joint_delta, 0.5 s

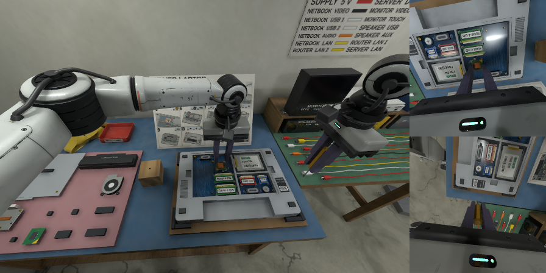R joints 124 65 -123 115 -78 83 132, 400 -316 965, 0 0 -100, 100 6 0, 17. L joints 93 -1 -99 71 -84 82 75, 472 -60 901, 0 0 -100, -5 100 0, 26. Torso joints 359. Base. Head 0 45. Camera 151 0 1331, 71 0 -71, 0 -100 0

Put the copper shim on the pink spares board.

R500500500500500500500483 L477496485493484479499500 B500500500
